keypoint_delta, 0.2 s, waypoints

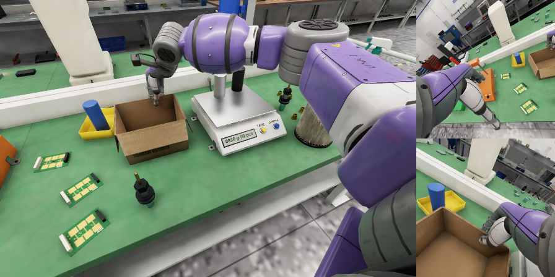R -177 322 521, -16 98 -9, -46 1 89, 6, tips 16 33 124, 21 54 125, 4 54 125, -13 51 122. L -324 52 82, 0 100 0, 69 0 -72, 96, tips 15 12 123, 21 -106 124, 4 -106 125, -13 -107 122. Camera 1154, 0 69 72, 100 0 0

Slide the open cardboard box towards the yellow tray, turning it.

R500500500502500496497500504t500499500i500501500m500503500r500503500 L500500500
